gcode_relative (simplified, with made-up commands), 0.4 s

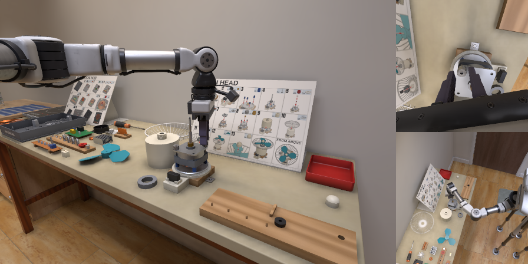R 829 -6 916, 1 1 -100, -93 -36 -1, 26. Base. Camera 314 -320 1140, 79 52 -32, 54 -84 -3

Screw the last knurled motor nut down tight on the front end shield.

G91 G1 X0.0 Y0.5 Z0.5 A-0.4 B-0.1 C44.3 S26.0
